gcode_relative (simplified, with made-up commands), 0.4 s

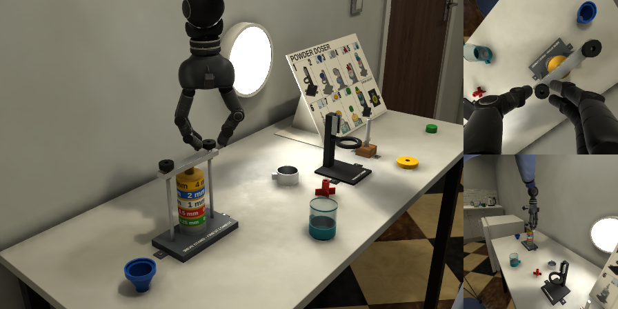R 756 -33 213, 0 0 -100, 63 78 0, 31, tips 0 -27 177, 15 26 178, -15 27 178. Base. Camera -2 564 604, 69 -60 -41, -66 -75 -2

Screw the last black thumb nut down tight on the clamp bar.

G91 G1 X2.0 Y-0.3 Z-1.0 A0.1 B0.1 C42.2 S30.6
M100 (middle) 0.0 -1.3 0.1
